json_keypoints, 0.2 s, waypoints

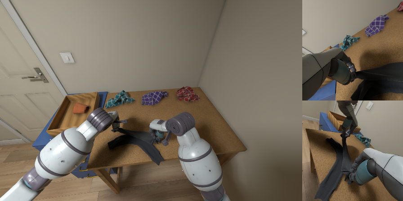R 523 -79 899, -1 0 -100, 80 60 -1, 0, tips 22 51 152, 30 70 154, 6 69 153. L 617 168 897, 0 0 -100, -99 -11 0, 0, tips 22 -53 151, 31 -71 154, 7 -68 152. Base. Head -6 41. Camera 167 -9 1505, 75 -8 -66, -10 -99 0
{"right": {"points": [523.5, -78.6, 1018.7, 514.6, -85.1, 898.8, 530.6, -73.1, 898.6], "thumb": [22.1, 51.0, 151.5], "index": [29.5, 70.2, 154.0], "middle": [6.2, 68.7, 152.9]}, "left": {"points": [617.1, 167.7, 1017.2, 607.1, 167.0, 897.2, 627.0, 169.3, 897.2], "thumb": [22.5, -53.2, 150.5], "index": [30.6, -71.3, 154.0], "middle": [6.6, -68.0, 151.9]}, "base": [0.0, 0.0, 0.000], "head": [-0.101, 0.720]}

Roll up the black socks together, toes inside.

{"right": {"points": [510.8, -75.1, 1002.7, 503.0, -82.1, 882.7, 518.8, -69.8, 882.7], "thumb": [24.7, 70.2, 143.2], "index": [28.9, 55.7, 148.5], "middle": [6.7, 64.1, 150.8]}, "left": {"points": [604.8, 173.0, 1001.2, 594.5, 172.3, 881.3, 614.4, 174.5, 881.2], "thumb": [24.1, -70.0, 143.4], "index": [29.5, -55.9, 147.8], "middle": [6.7, -66.2, 151.2]}, "base": [-0.1, 0.0, 0.000]}
